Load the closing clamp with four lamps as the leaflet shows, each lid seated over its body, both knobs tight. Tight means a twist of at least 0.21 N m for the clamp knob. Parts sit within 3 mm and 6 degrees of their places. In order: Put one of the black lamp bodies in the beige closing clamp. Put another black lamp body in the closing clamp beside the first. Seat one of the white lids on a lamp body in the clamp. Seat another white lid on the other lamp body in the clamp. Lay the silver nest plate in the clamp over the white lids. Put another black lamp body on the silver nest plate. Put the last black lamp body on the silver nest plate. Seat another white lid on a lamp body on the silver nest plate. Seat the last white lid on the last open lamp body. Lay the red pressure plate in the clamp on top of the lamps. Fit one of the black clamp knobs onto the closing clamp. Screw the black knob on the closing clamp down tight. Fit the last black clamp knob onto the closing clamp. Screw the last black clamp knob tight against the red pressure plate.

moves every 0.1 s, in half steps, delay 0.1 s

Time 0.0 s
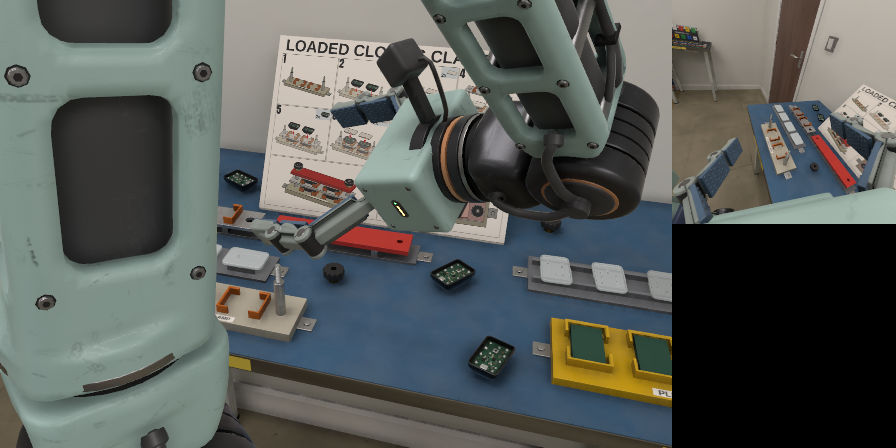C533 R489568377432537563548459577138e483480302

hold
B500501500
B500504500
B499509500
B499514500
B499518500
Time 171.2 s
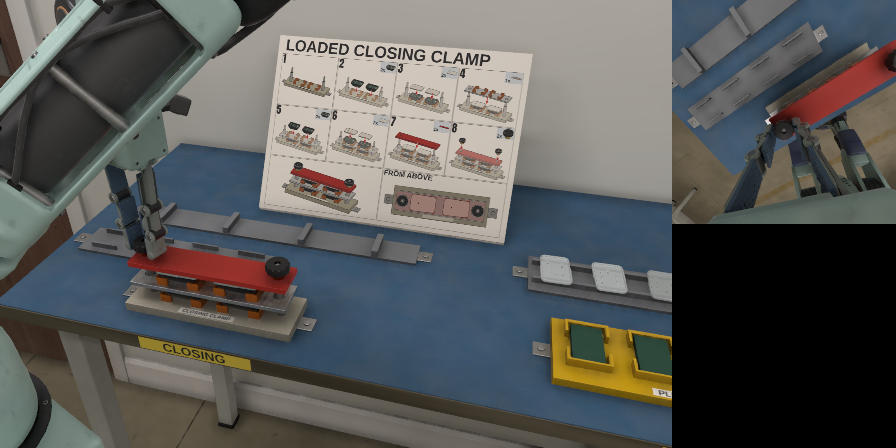C533 R433613416500600499578500438030e484511352

R498498499500610500500
R498498499500608500500
R498498499501608498500
R498498499501608498500e437454497
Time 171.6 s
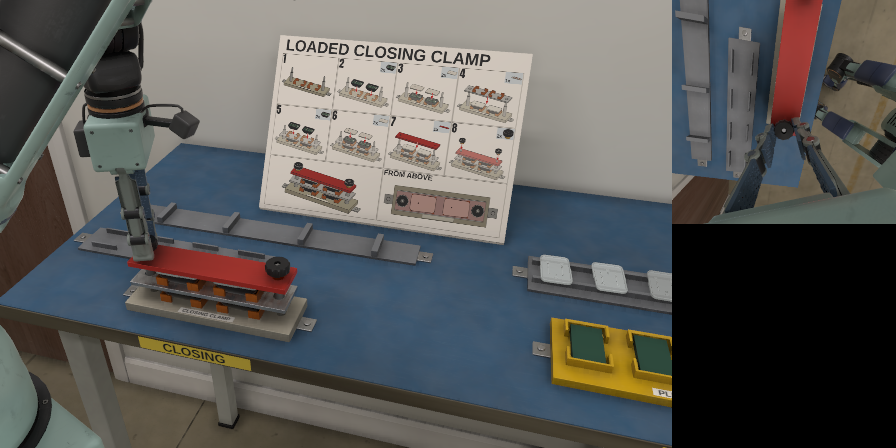C533 R433613416499600499515499401030e473500350

R498498499500608500500
R498498499500610500500
R498498499500610500500
R498498499500610500500
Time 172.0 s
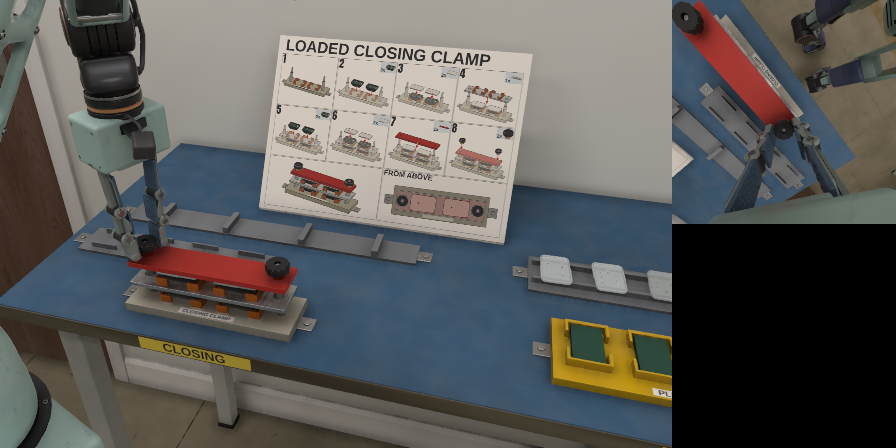C533 R433613416499600500429499429030e458491350

R498498499500608500500e442476500
R498498499500610500500
R496498499500610500500
R496498499500608500500
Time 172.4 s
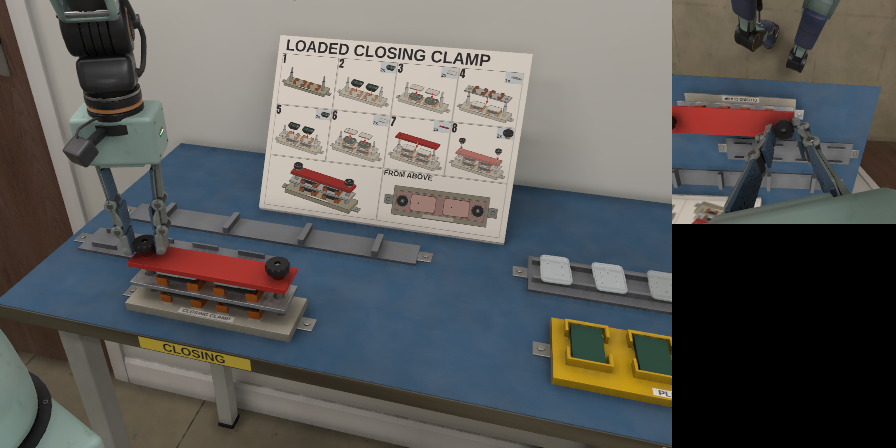C533 R433613416500600500400500505030e445485350

R496498499500610500500
R496498499502608501500e473494501
R496498499502608501500
R496498501501610502500
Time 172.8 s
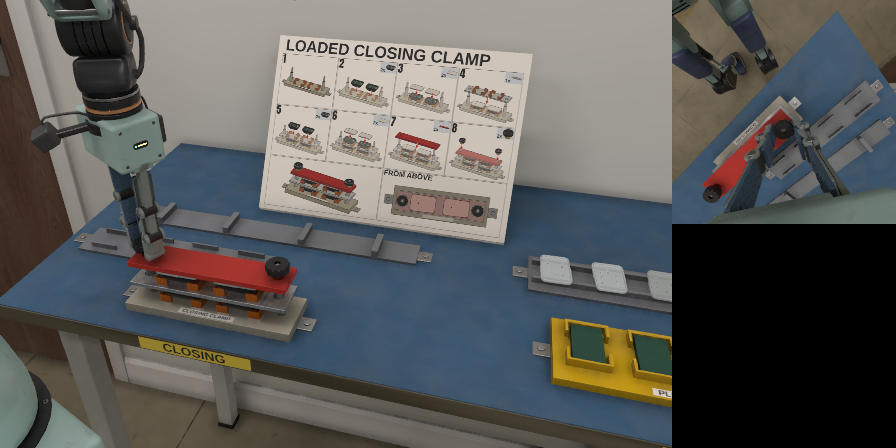C533 R433613416501600501437500577030e437483351

R496498501501610502500
R496498501501608502500
R496498501501606502500
R496498501501594502500
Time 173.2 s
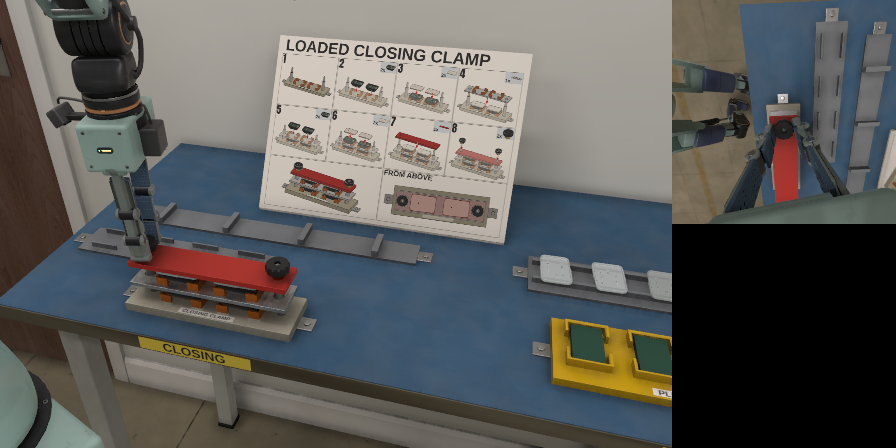C533 R433613415501600500514500599030e432482352

R496496501502576501500
R495496503502566501500
R495496503502562501500
R496496501502540501500
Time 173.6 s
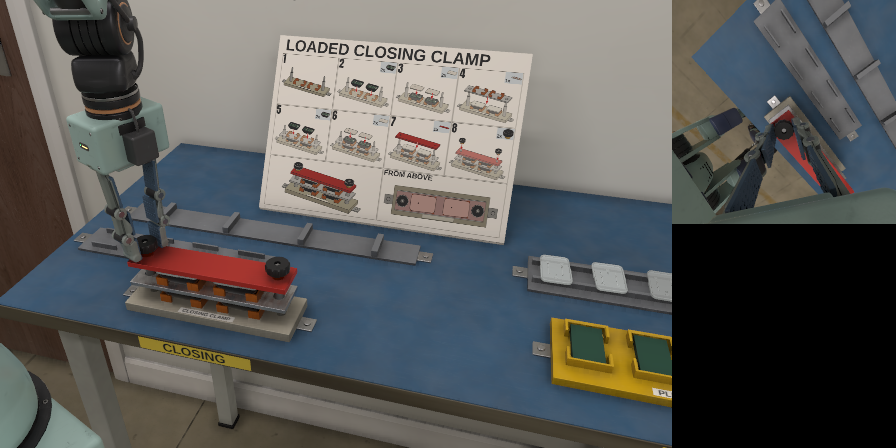C533 R433613415501600500566500575030e430482352

hold
hold
R500500500
hold
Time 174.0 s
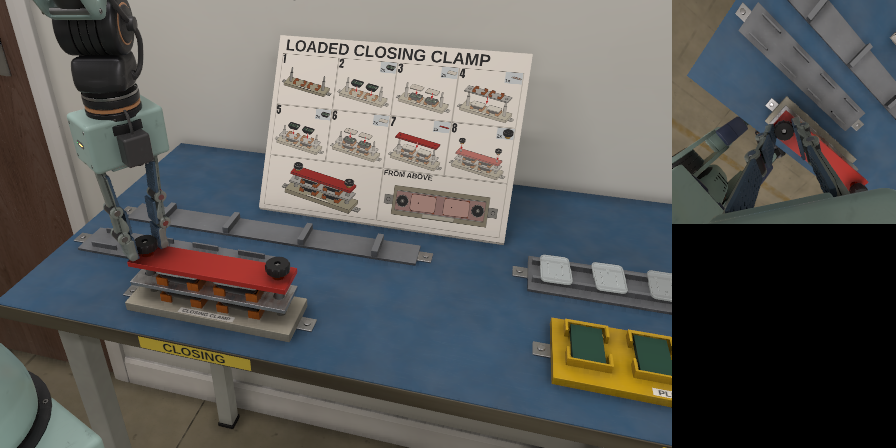C533 R433613416500600500575500566030e429482352

hold
hold
R498500499500500500516
hold
hold
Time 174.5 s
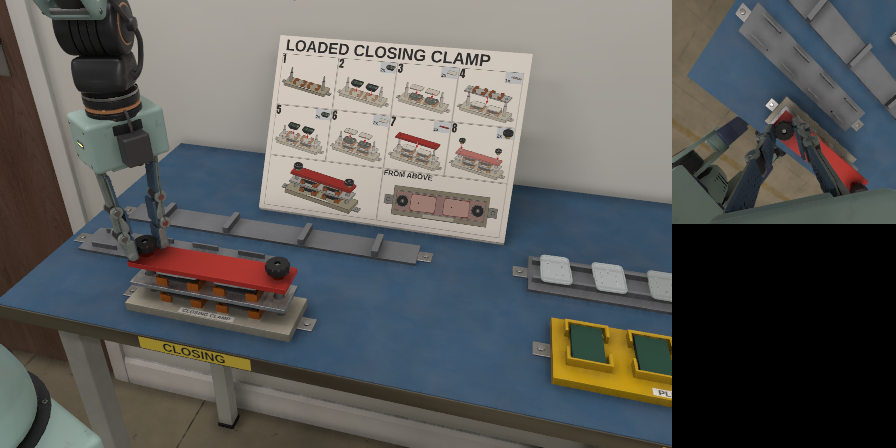C533 R433613416500600500575500566032e430482352

hold
hold
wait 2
Re487498501
R500496500
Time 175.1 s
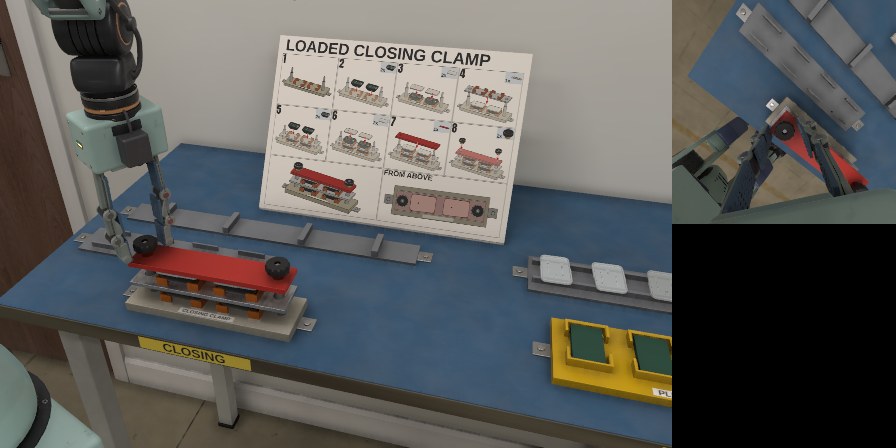C533 R433613416500600500575500566046e429482352

R498484499
R500470500
R500452500
R500436500
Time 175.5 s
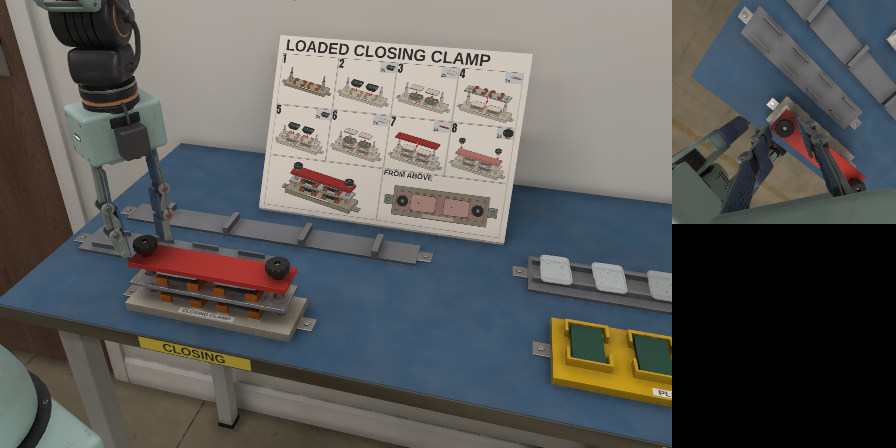C533 R433610415500600500575500566046e426481350

R498422499
R498416499
R500422500
R500436500
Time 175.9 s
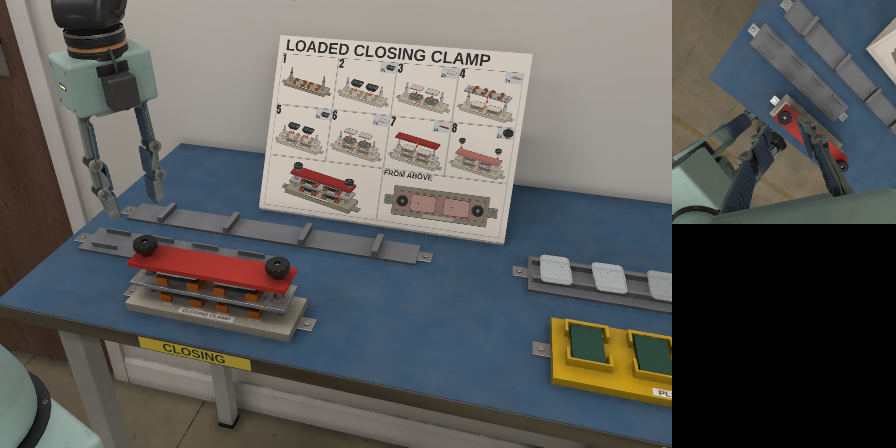C533 R432593416501600500575499566046e418479340

R502456501
R501476498
R500490500
hold
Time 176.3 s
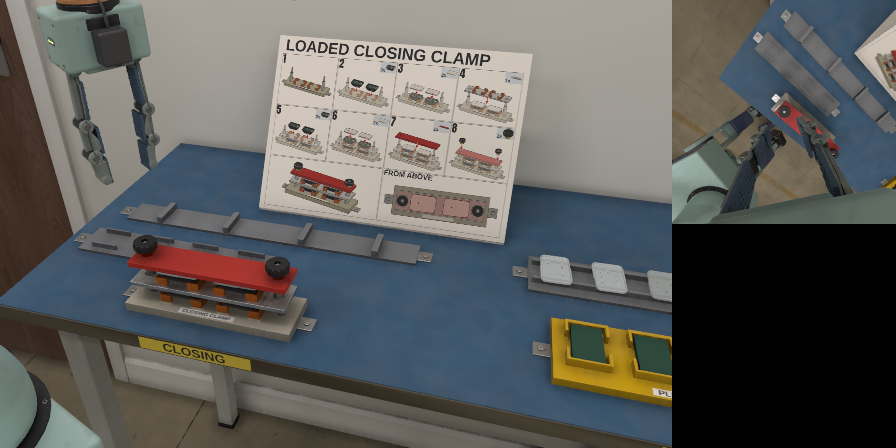C533 R432583415500600500575500566046e414479336

hold
hold
hold
hold
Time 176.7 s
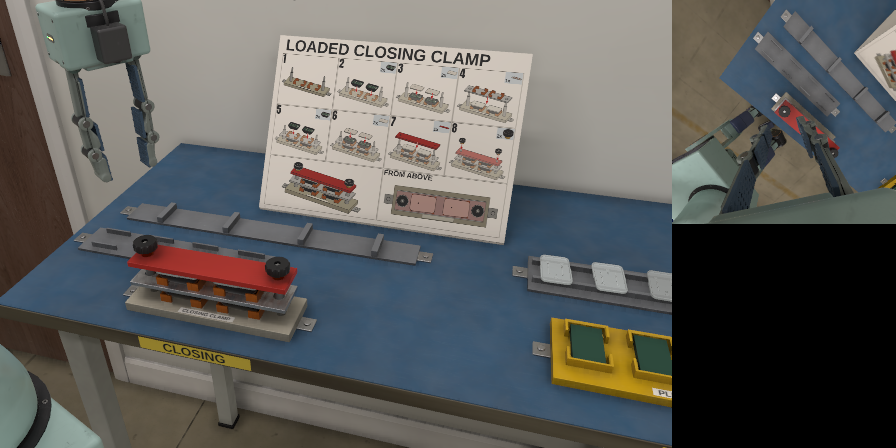C533 R432583416500600500575500566046e414479336

hold
hold
hold
hold
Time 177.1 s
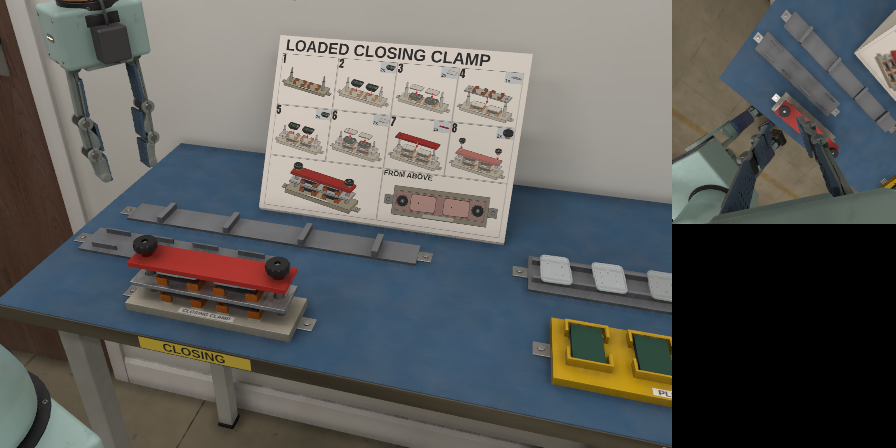C533 R432583416500600500575500566046e415479336

hold
hold
hold
hold
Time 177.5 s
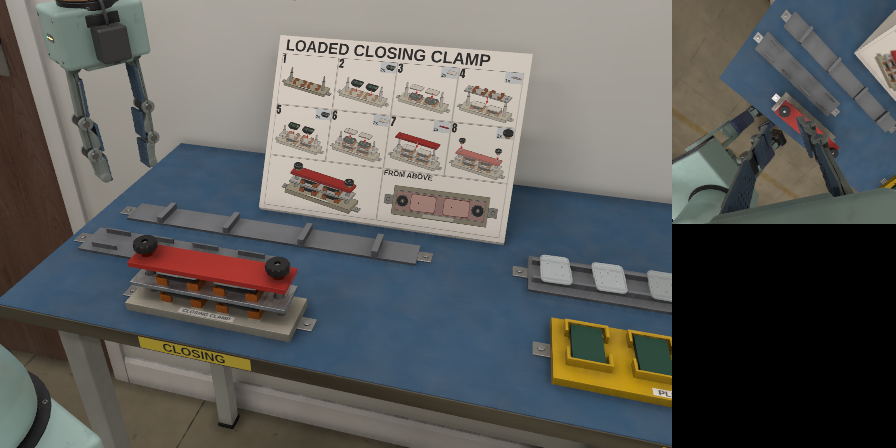C533 R432583416500600500575500566046e415479336

done
